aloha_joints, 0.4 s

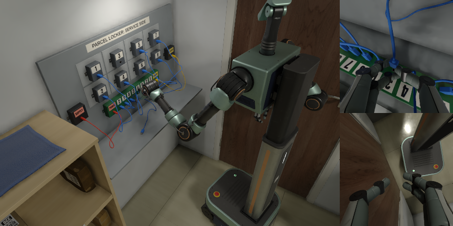R joints -50 5 136 2 -101 -77, 100 -257 780, -25 -4 -97, 14 99 -8, 27, tips 0 -23 145, 12 22 147, -12 21 146. L joints 22 21 99 26 -72 -66, 670 320 992, 73 -11 -67, -19 91 -36, 0, tips 0 5 142, 12 -18 149, -12 4 140. Torso joints 735. Base. Camera -397 1009 1849, 59 -52 -62, -69 -72 -5
[0.382, 0.361, 1.722, 0.452, -1.262, -1.145, 0.00, 0.000, 0.005, 0.142, 0.012, -0.018, 0.149, -0.012, 0.004, 0.140, -0.870, 0.095, 2.381, 0.039, -1.764, -1.350, 0.21, 0.000, -0.023, 0.145, 0.012, 0.022, 0.147, -0.012, 0.021, 0.146, 0.735, 0.000, 0.000, 0.000]

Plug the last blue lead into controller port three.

[0.097, 0.192, 2.027, 0.116, -1.250, -0.942, 0.00, 0.000, -0.012, 0.133, 0.012, 0.009, 0.137, -0.012, 0.008, 0.139, -0.868, 0.095, 2.380, 0.039, -1.765, -1.350, 0.21, 0.000, -0.023, 0.145, 0.012, 0.022, 0.147, -0.012, 0.021, 0.146, 0.735, 0.000, 0.000, 0.000]
